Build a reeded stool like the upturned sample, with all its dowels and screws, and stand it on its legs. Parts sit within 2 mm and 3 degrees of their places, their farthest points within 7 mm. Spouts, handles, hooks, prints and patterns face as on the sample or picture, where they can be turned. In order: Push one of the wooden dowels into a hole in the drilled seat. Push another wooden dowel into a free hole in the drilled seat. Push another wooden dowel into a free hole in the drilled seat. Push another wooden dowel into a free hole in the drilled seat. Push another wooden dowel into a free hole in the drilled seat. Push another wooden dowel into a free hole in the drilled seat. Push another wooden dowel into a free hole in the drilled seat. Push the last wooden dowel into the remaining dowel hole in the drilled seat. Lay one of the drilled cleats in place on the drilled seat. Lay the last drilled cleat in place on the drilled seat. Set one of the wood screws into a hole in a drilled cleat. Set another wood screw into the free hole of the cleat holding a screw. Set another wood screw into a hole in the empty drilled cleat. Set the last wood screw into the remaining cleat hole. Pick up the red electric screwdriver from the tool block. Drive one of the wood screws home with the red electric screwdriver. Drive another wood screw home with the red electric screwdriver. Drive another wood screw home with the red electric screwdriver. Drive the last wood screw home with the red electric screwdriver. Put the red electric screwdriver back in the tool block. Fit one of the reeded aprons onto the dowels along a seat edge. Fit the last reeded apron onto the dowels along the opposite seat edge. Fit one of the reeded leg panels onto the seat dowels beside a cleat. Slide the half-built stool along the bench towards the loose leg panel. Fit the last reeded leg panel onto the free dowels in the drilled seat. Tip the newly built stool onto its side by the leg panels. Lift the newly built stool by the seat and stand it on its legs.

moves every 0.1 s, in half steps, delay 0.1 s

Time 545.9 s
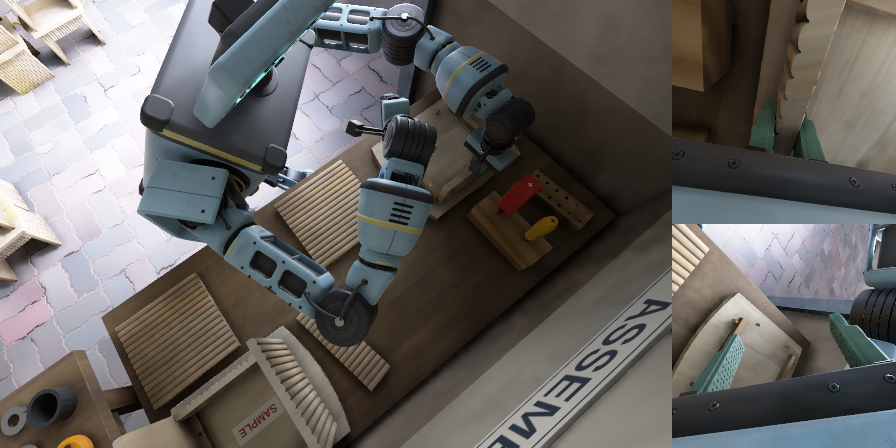C570 R518661367493571571494429570092e495654264 L580708359500600501440499580018e529649417

L498484501
L500470500
L500456500
L498450501
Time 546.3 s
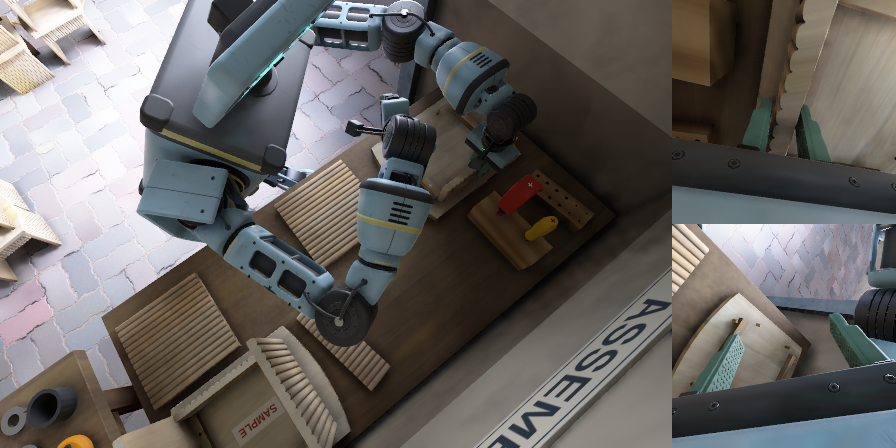C570 R518661367493571571494429570092e495654264 L580703359500600501440500580025e529646417

L498454501
L500466500
L500484500e498484494
L500496500
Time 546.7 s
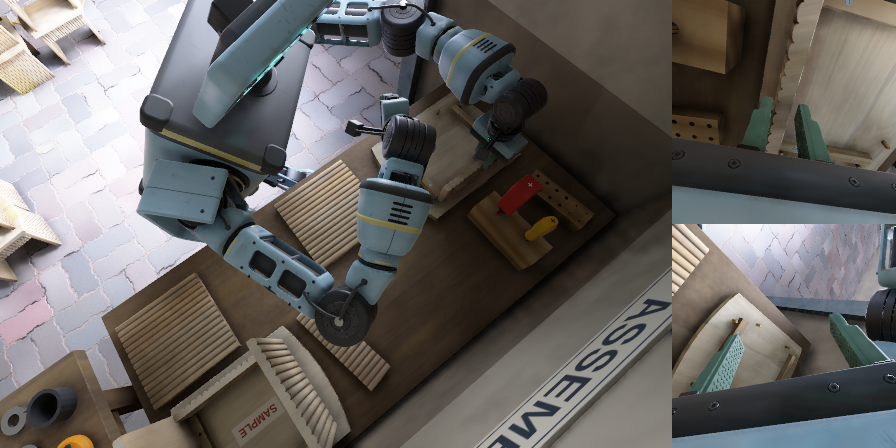C570 R518661367493571571494429570092e495654264 L579694359500600501440500580025e528642417

hold
L500502500501500502475
hold
hold
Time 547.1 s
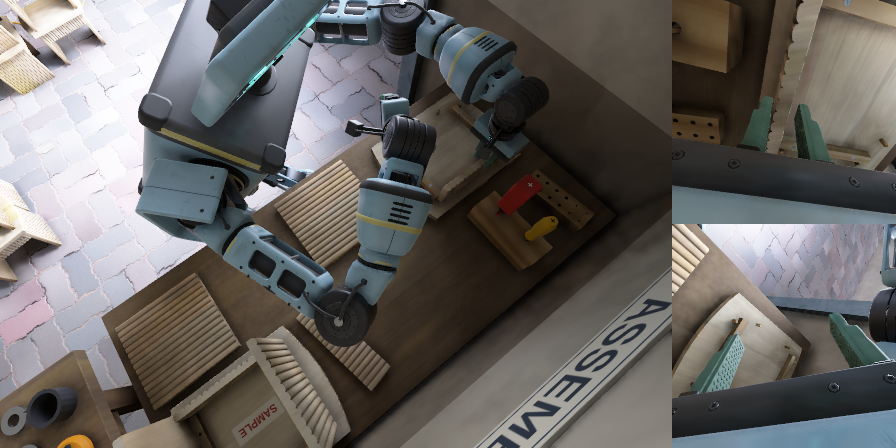C570 R518661367493571571494429570092e495654264 L580694359500600501440499580016e528642416

hold
hold
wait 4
L500502500
hold
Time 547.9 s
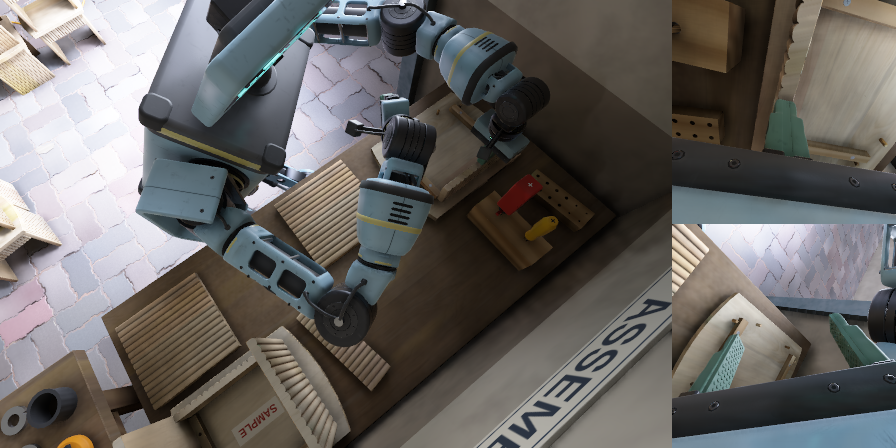C570 R518661367493571571494429570092e495654264 L580694359500600501440499580000e528642416

hold
hold
L500512500
L500524500
L500526500
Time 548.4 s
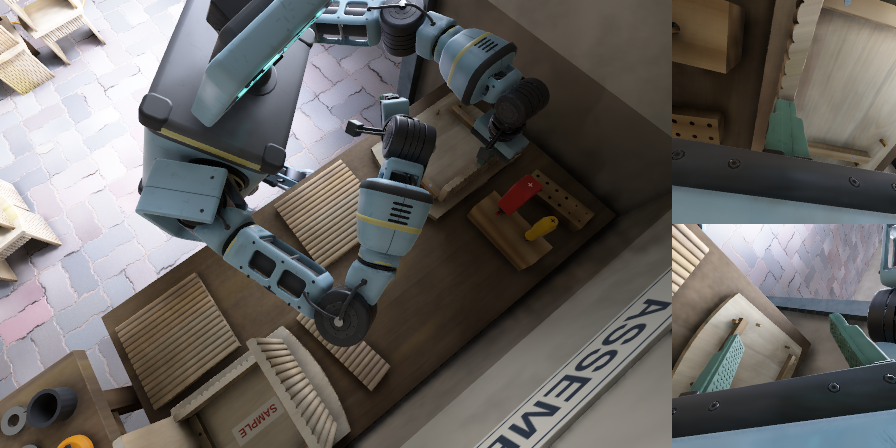C570 R518661367493571571494429570092e495654264 L579696359500600501440499580000e528643416

L500528500
L500534500500500500500
L500538500
L500542500
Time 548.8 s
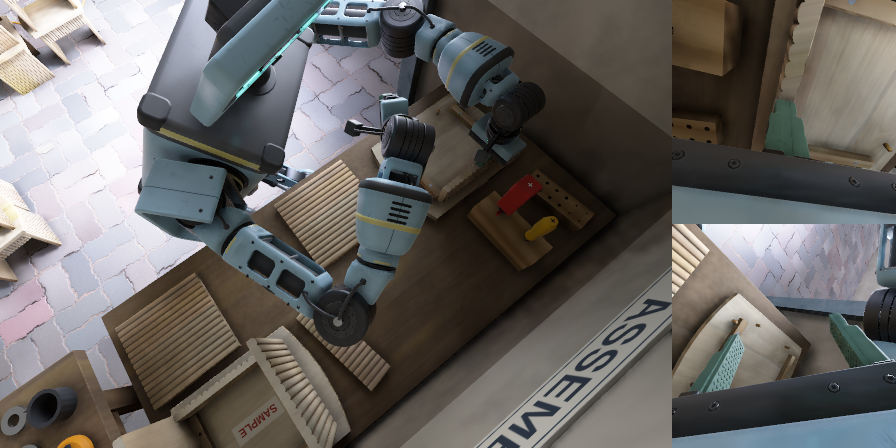C570 R517661367493571571493429570092e495654264 L579697359501600501440500580000e529644417

L500544500
L500542500
hold
hold
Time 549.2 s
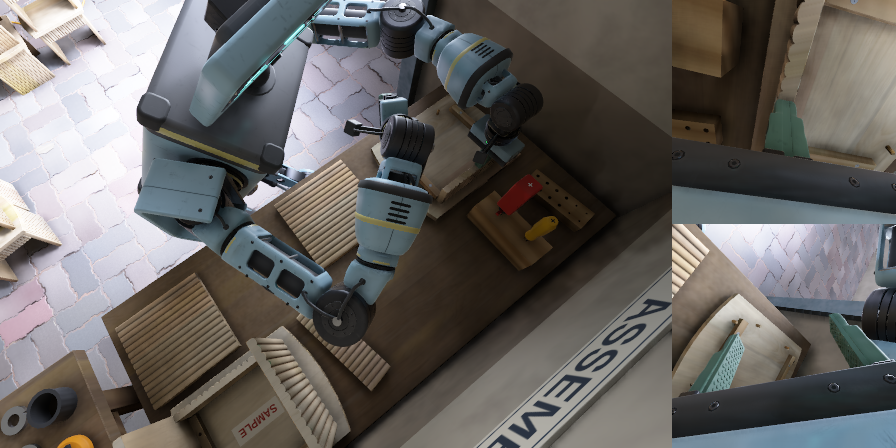C570 R517661367493571571493429570092e495654264 L579698359501600501440500580000e529645417

L500546500
L500552500
hold
hold
L500528500
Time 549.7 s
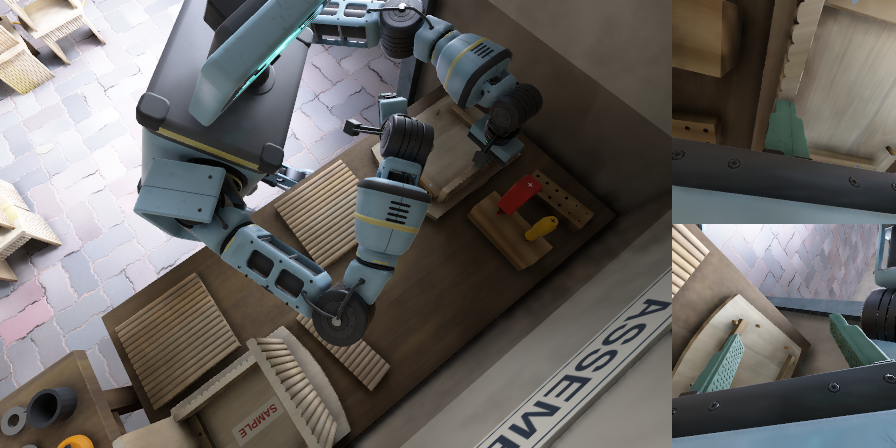C570 R517660367493571571493429570092e495654264 L579699359501600500440500580000e529645417

L498504501500500500500
L500472507500500493500
L500444514498500487500e503456539
L500448517498500484500e503456542
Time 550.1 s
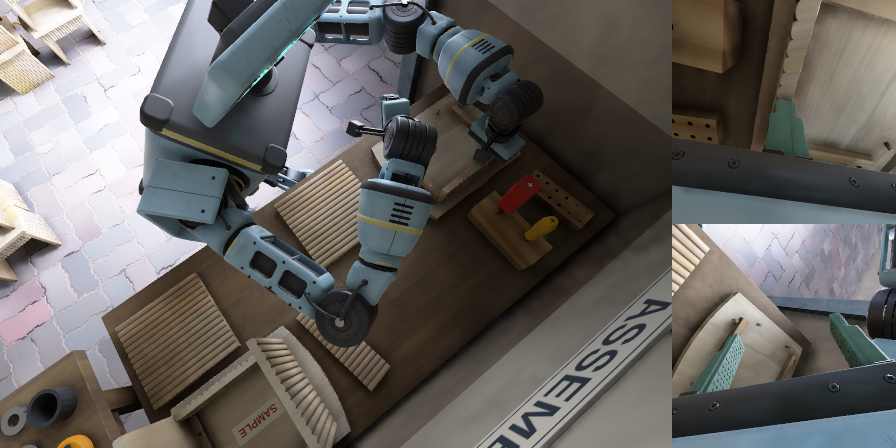C570 R518661367493571571494429570092e495654264 L580693361506600500440503580000e529640422

L500472517500500486500e503478539
hold
hold
hold
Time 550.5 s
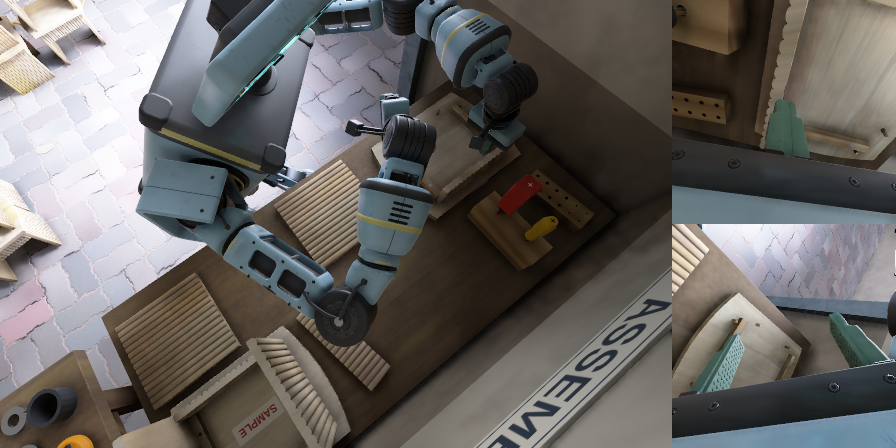C570 R518661367493571571494429570092e495654264 L580690363512599500441507580000e530638427

hold
R500500500 L500500500
R500492500e504510509 L501492502e502508503
R500478500499500498500e507518520 L501476502499500498500e502512503
R500466500e507510524 L501462502e500504500
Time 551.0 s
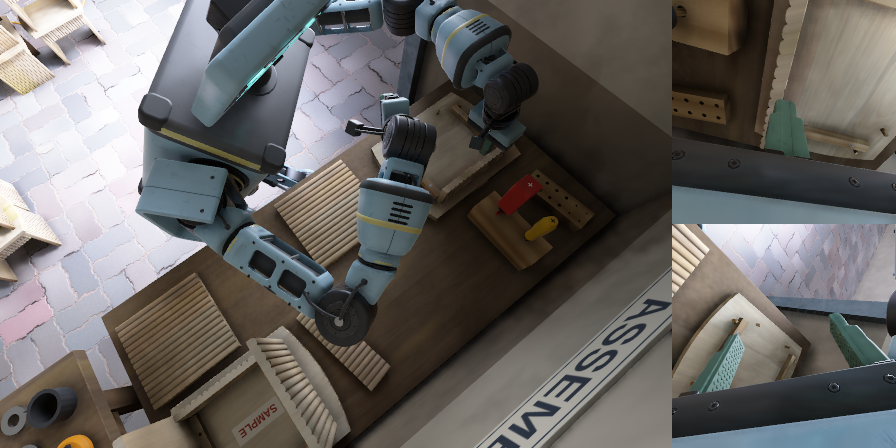C570 R518659367493571570493429570092e495656266 L580688363512599500441507580000e530639427

R500454500e507498527 L500452500e497496492
R500448500e506488525 L500448500e495488489
R500452500e502480520 L500452500502500499500e493478490
R498460501e499478516 L500460500e494476492
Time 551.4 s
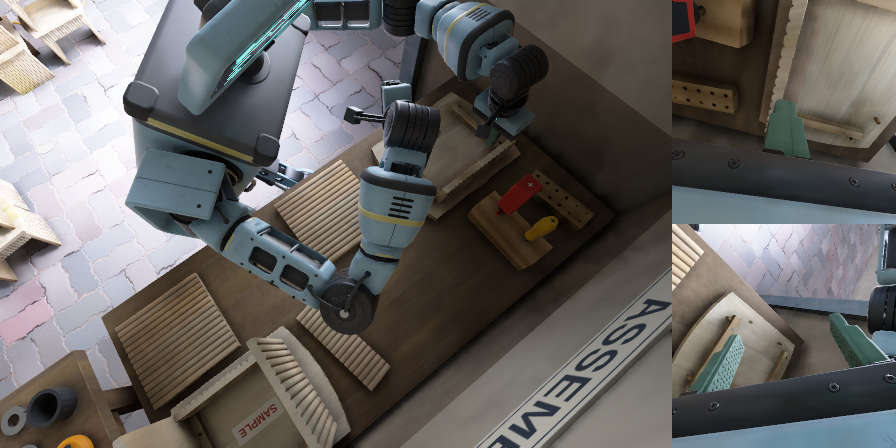C570 R518649367494571570493430571092e497653271 L580677363513599499441508580000e529636425

R500460500e499476513 L500462500e494476492
R500462500e498476511 L500462500e493476493
R500464500e496474512 L500464500e493476493
R500462500e495472511 L500462500e491472491
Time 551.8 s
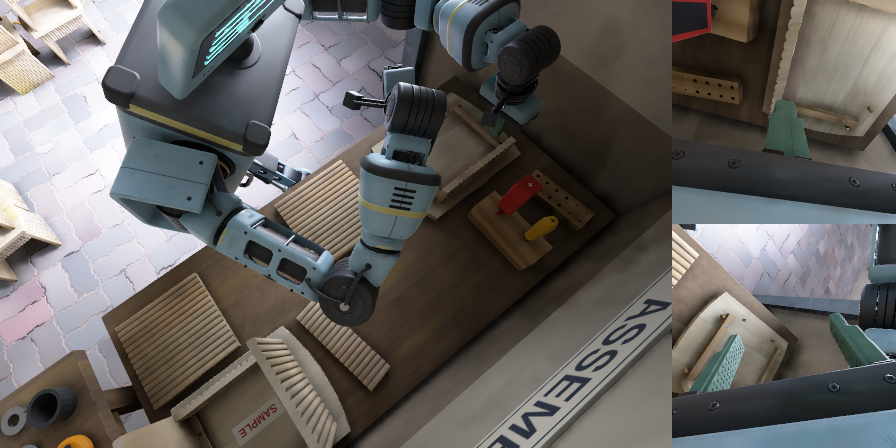C570 R518640367494571570493430571092e496648274 L580668363513599500441508580000e527630423

R500464500e494472509 L500464500e491472491
R500466500e494474512 L500464500e491474491
R500464500e494474512 L500466500e490474490
R501466502e492476513 L500470500e488476486
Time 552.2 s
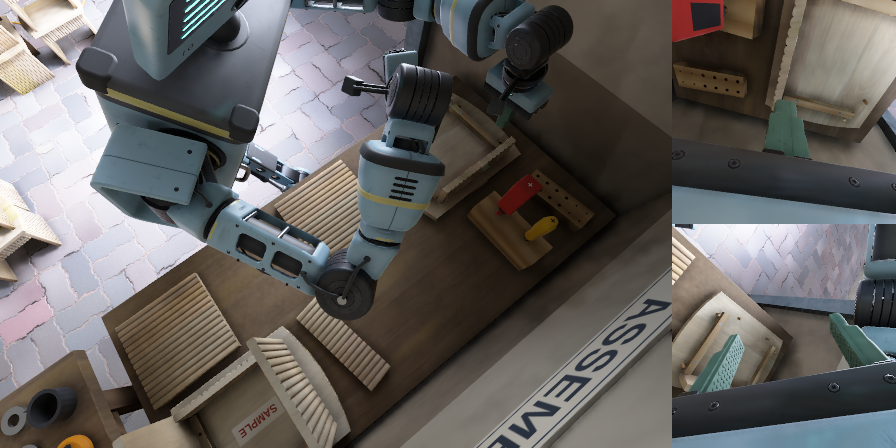C570 R518632367494571570493430571092e495642276 L580660363513599500441508580000e525624421

R501476502e486482512 L500480500e485480486
Re488496511 L500496500500500503500e486490488
R502502499501500502500 L500506500e494502492
hold
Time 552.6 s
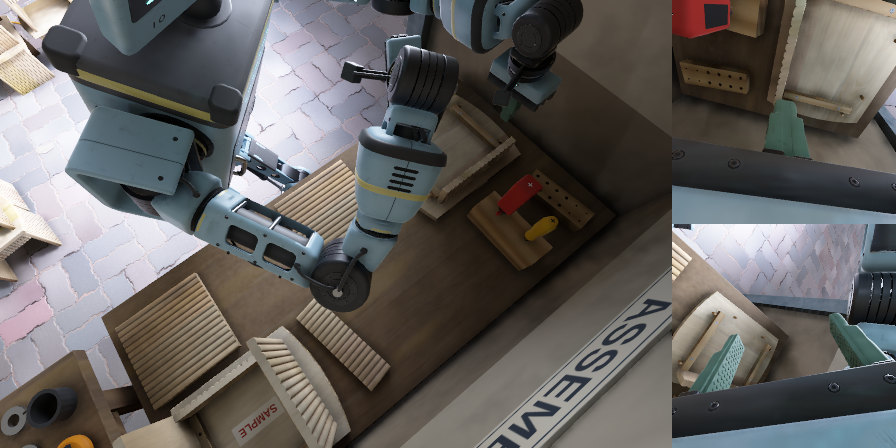C570 R518628367494571570493429571092e493640278 L579657363512599500441507580000e523622418

hold
hold
hold
B498502497
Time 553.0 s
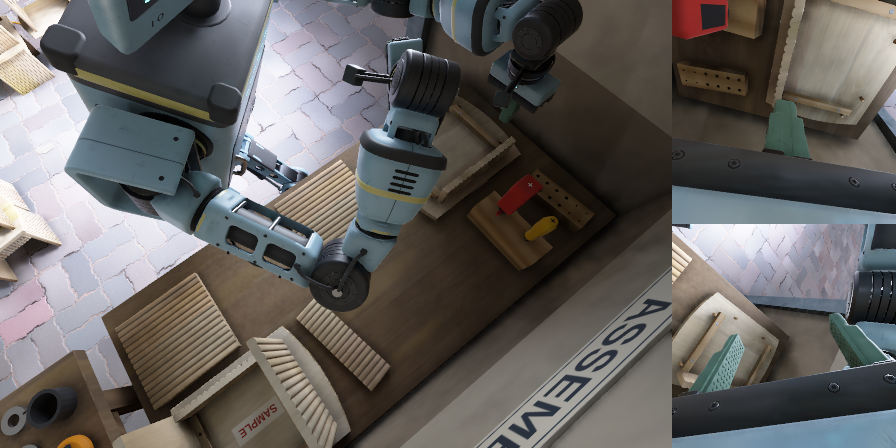C570 R518628367493571570494429570092e493640278 L579657363512599500441507580000e523622418

B492507489
B485513478
B478520467
B472527458
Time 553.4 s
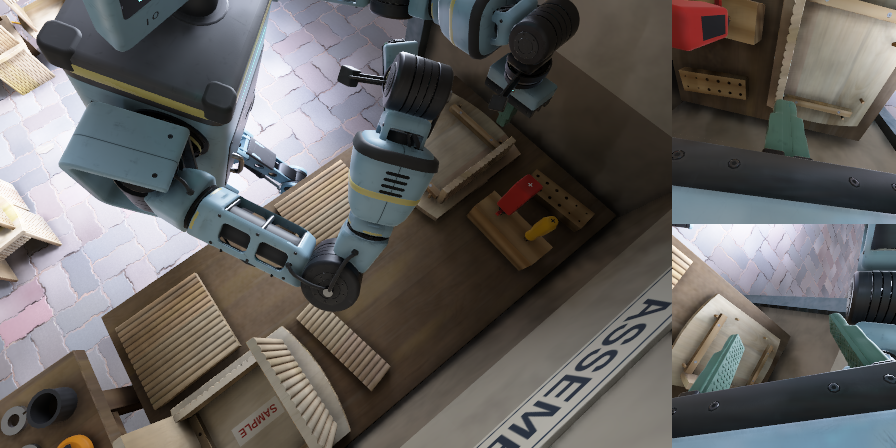C570 R514628366496571571497429570092e482640280 L575657360512599499445507583000e520622418

B467531450
B464534445
B462536443
B462537443
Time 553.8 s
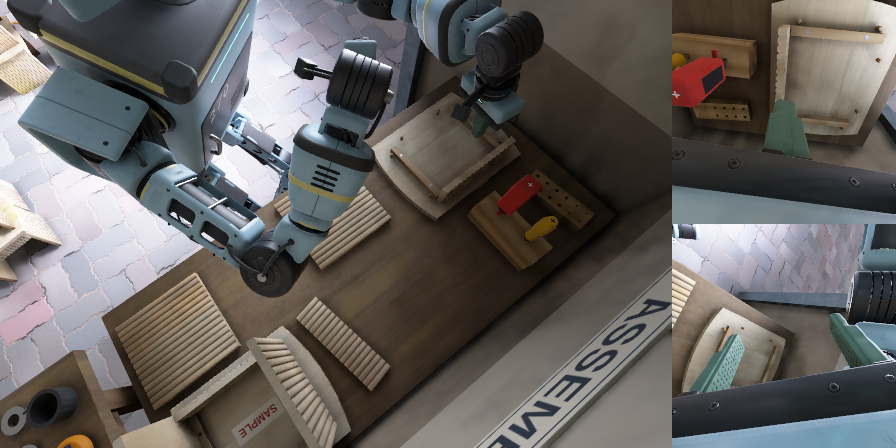C570 R499628368507571570508429570092e453640288 L559657352511599497458507590000e513622418

L501500502 B464535445
B467532449
B471528455
B476523463
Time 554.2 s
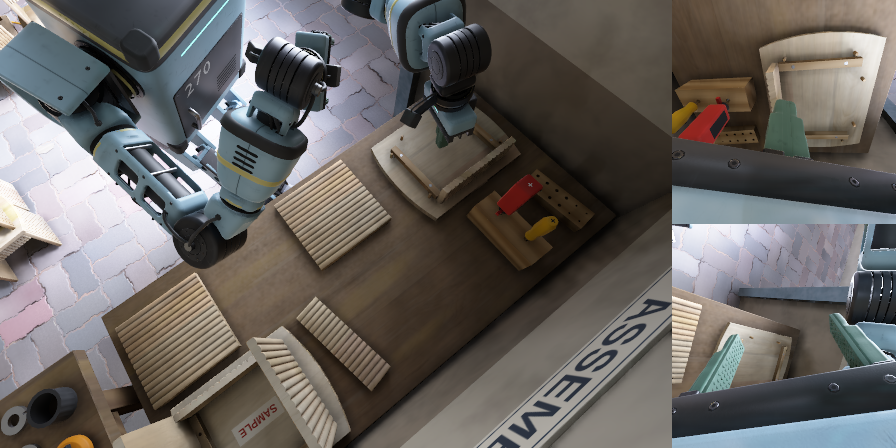C570 R484628373519571568519429568092e427640300 L541657348511599495473507596000e507622420

B482516473
B490509484
hold
hold
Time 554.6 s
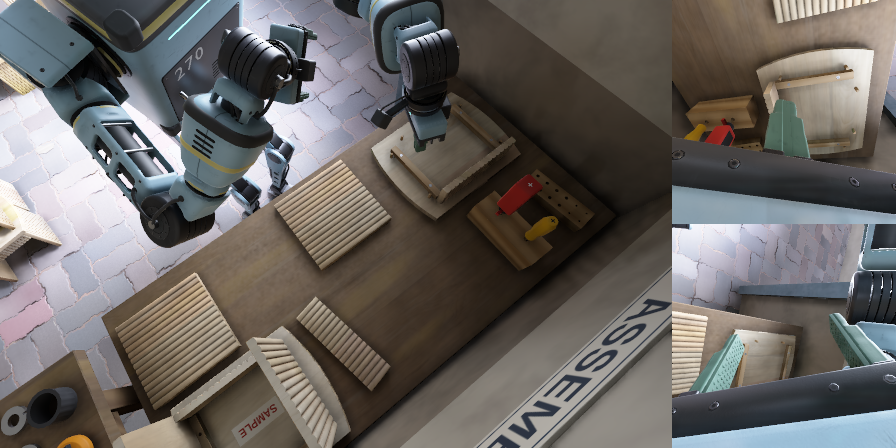C570 R478628376524571567524429567092e419640306 L532657346511599494480508598000e505622420

hold
hold
hold
hold
